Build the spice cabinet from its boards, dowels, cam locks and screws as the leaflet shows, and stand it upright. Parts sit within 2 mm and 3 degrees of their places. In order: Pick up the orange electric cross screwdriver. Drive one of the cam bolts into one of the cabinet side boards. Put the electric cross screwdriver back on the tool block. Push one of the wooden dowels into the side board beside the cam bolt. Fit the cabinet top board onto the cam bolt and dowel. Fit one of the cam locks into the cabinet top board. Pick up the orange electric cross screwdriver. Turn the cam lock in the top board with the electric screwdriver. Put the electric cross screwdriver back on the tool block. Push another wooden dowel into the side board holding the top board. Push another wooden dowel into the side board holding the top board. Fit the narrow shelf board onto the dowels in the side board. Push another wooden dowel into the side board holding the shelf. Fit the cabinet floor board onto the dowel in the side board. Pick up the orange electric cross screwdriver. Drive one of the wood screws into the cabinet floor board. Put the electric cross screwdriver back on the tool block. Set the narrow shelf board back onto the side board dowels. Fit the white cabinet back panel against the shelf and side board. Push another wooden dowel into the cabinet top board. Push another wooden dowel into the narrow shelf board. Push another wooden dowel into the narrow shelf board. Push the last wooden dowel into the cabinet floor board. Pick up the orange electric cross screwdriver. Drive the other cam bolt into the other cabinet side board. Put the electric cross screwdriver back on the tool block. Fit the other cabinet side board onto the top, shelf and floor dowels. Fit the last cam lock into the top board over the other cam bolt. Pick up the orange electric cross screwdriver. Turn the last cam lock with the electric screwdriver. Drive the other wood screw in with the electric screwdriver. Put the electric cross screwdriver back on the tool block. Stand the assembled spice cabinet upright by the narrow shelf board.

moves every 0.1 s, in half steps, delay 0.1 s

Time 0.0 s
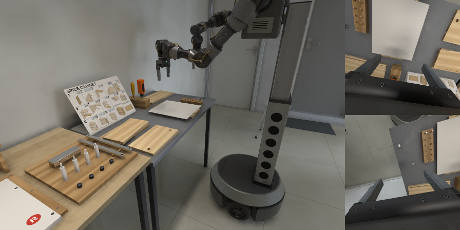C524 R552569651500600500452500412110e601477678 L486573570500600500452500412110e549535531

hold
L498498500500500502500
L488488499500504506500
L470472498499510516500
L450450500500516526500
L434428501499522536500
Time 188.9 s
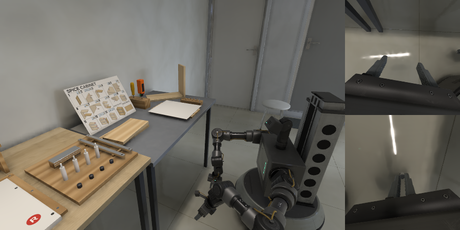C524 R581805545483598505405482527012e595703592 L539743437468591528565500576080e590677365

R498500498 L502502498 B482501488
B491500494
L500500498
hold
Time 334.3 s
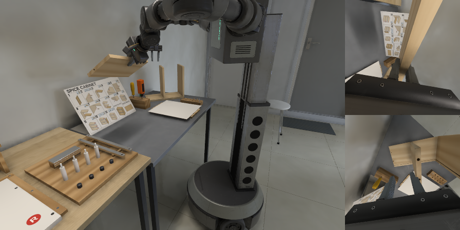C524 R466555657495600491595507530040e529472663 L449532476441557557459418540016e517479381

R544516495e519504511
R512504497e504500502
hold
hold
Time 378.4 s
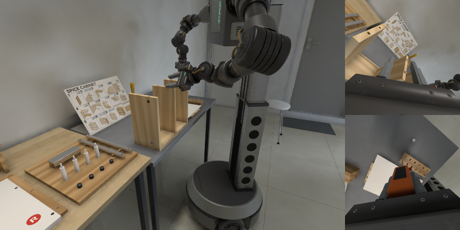C524 R521583616500600499596501529042e534482668 L498556466421528555529438573045e559513369

R467448492495498508500 L560598503477502534500
R429442485489496519500 L558596504477500534500
R406438483488494525500 L547598510477500534500
R402434481488494527500 L532600520476500532500e521582571
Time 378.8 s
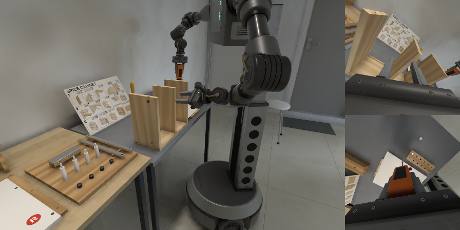C524 R512572614491599495595510530042e537477669 L510577467417517552543460581045e569528378

R404434481488496529500 L508600531476498532500e511586585
R404434481488496529500 L487600543474498532500e504588602
R404436481488496527500 L474598550474496532500
R406434483488494527500e504480502 L472592548474494530500
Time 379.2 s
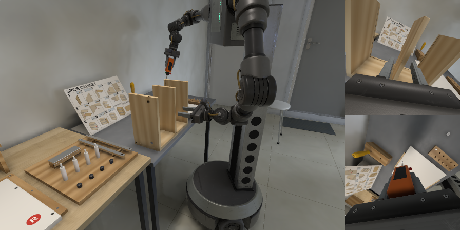C524 R492559611472595486590531532042e540473671 L511597474414505550549486586045e572546395

R406434483488494529500 L482564531483496517500e515548585
R408432483490496529500 L493526511492498505500
R408432481490496529500
R406430479490496529500
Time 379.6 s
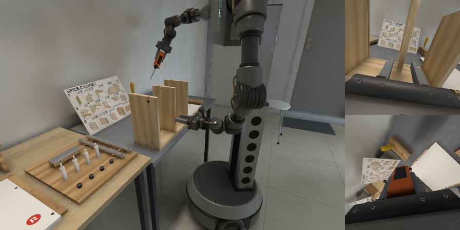C524 R472545607455586477580550532042e540469671 L508608480412500548548500588045e574556413

R406432481488496529500
R406432483488496529500
R411432485490498529500
R410430483490498529500
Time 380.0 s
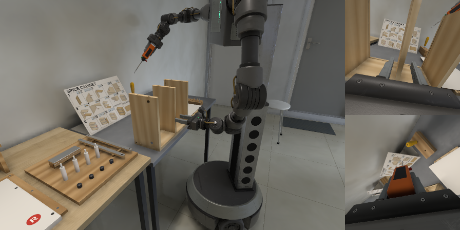C524 R455533604442576470569565530042e537469670 L508608479412500548548500588045e574556412

R408430481490498529500e473496488
R412432481490496529500e471492486
R441452488493498519500e479492490
Re492502497
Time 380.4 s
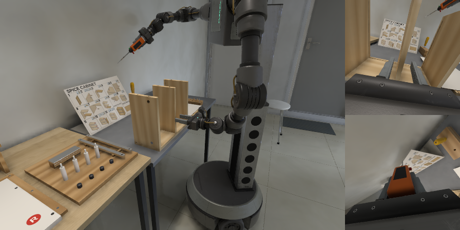C524 R434518600428559464552581526042e531467667 L508608479412500548548500588045e574556413

R500494500
R504498500500500502500
hold
hold
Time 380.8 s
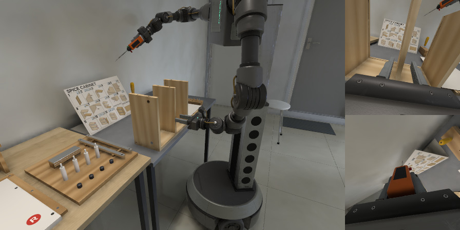C524 R433517600427557464551582526042e531468666 L508608479412500548548500588045e574556412

hold
hold
hold
R502498498 L500500498
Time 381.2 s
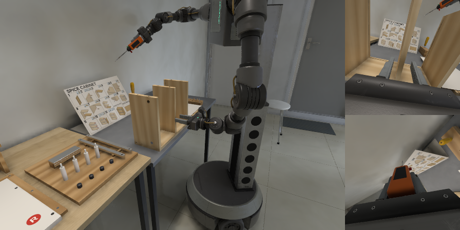C524 R433517600427558464551582526042e531468666 L508608479412500548548500588045e574556412

hold
hold
hold
hold
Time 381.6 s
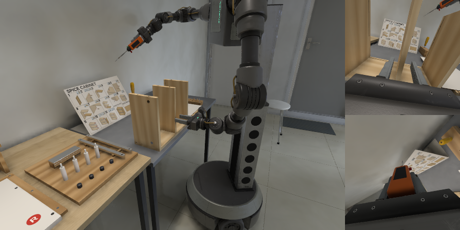C524 R433517600427558464551582526042e530468666 L508608479412500548548500588045e574556412

L477500512500500502485
L454500526
L440500533
L442500532
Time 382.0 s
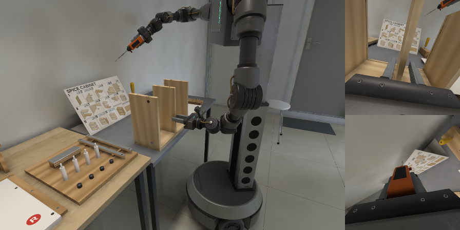C524 R433517600427558464551582526042e530468666 L502608482412499548548500588030e571557415

L440500533
L444498530
L458498523
L471500516
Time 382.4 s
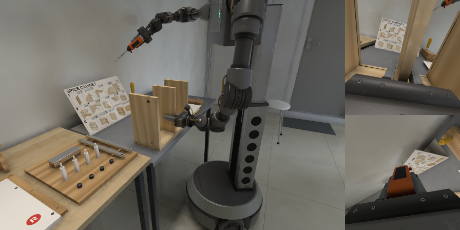C524 R433517600427558464551582526042e530468666 L490608489412499548548500588030e564559420

L485500507
hold
hold
L502500500500498500470
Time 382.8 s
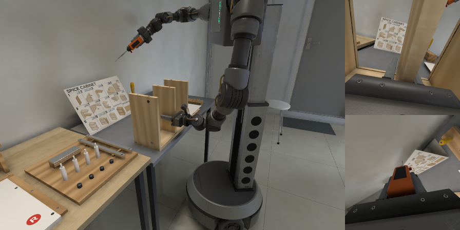C524 R433517600427558464551582526042e530468666 L487608490412500548548500588030e562559422

hold
hold
hold
hold
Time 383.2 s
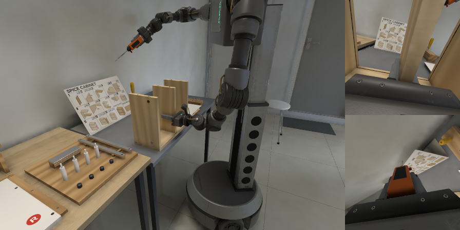C524 R433517600427558464551582526042e530468666 L487608490412500547547500588016e562559423

L500500498500500500500
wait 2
L500496498
L500482500498500498500
L500466498498500496500
L498458498493500488500
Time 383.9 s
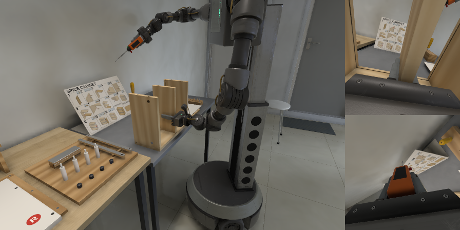C524 R433517600427558464551582526042e530468666 L487608490412501547547500588016e562559422

L500458500491502483500
L504458502486502477500
L504460502486502473500
L504468502486502473500
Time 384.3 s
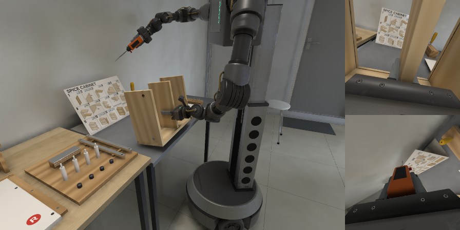C524 R432517600427558464551582526042e530468666 L487603490413516546547500588016e558552409

L504476502484502471500e466472471
L504480502484502471500
L502482502484502471500
L504486502486500471500
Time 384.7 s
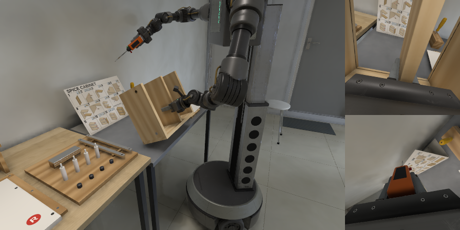C524 R432517600427558464552582526042e530468666 L487598490422546542547500588016e551546402

L502490500484500471500
L504494502484502471500
L502496502484502471500
L502498502484500473500e434466507
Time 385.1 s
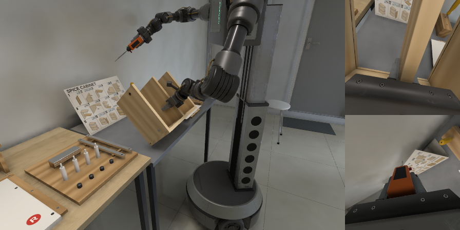C524 R433517600427558464551582526042e530468666 L488599490437569535548499588016e541540399

L498498500484500475500e427466520
L500498500484502477500e424468534
L500502498484500477500e423472546
L500504498484500475500e428480560
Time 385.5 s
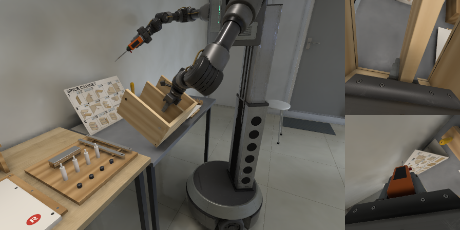C524 R432517600427558464552582526042e530468666 L489601490453584527548499588016e528534402

L500510498482500471500
L502514498480500469500e437486573
L502518498480498469500e441484575
L504520500480498469500e443476573
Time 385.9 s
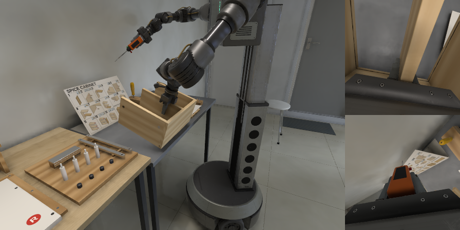C524 R432517600427558464552582526042e530468666 L489605489473595516548499588016e514530415

L506522500479500467500e441466575
L504520498480500469500e443460575
L502506498487500483500e464472549
hold
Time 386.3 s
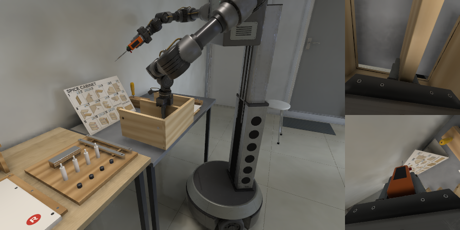C524 R432517600427558464552582526042e530468666 L489612489498600503548498588016e503525430

hold
L504488498
hold
hold
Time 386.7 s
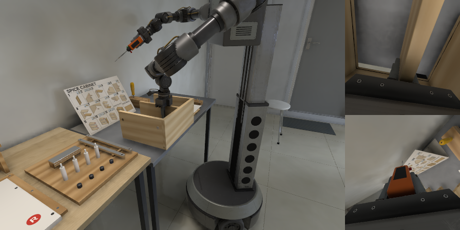C524 R432517600427558464552582526042e530468666 L489612489499600501548500588016e502524432

hold
L500504502498498502500e501504508
L502520502500498504500e506512506
L504524500e508512505
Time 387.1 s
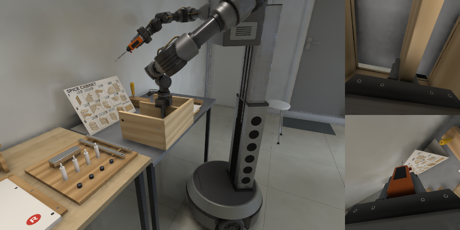C524 R432517600427558464552582526042e530468666 L489613489499600501547500588016e502524432

L502528498500500500529e504506506
L502516498498500500500
hold
hold
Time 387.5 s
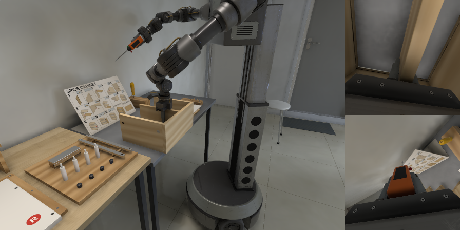C524 R433517600427557464551582526042e530468666 L489618489497600501547500588017e503526433

hold
hold
hold
hold
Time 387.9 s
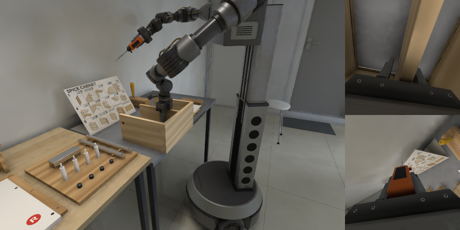C524 R433517600427557464551582526042e530468666 L489618489497600501547500588045e503526433

L502504498
L502468498
L502424498e467446486
L504394498e445408488
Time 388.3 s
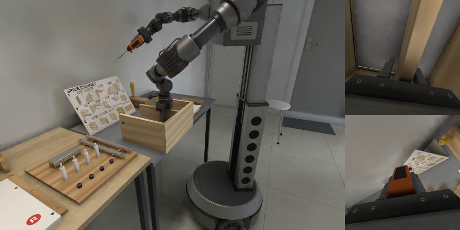C524 R433517600427558464551582526042e530468666 L489616489498600501547500588045e503525432

L506394496e442392496
L506406496e448394504
L504420498e458402505
L504428498e467408509
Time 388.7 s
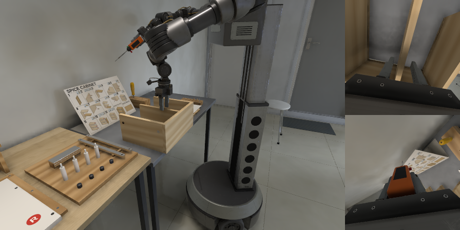C524 R433517600427557464551582526042e530468666 L489595489496600501547500588045e492505431

L504432496e473408508
L504456496e484440505
Le494478502
hold
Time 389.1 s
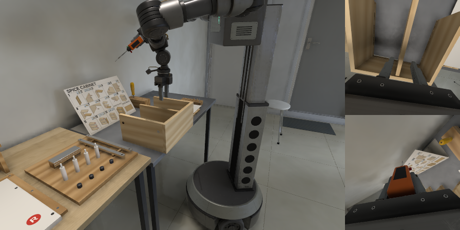C524 R433517600427558464551582526042e530468666 L489583489497600501547500588045e486489433

hold
hold
B502500494
B504500484
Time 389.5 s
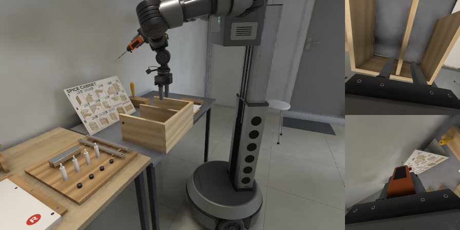C524 R433517600427558464551582526042e530468666 L490582488497600501547500588045e486488433

B507500471
R502500504 L498500504 B509500460
R502500506 B512499450
R502498506 B514499440
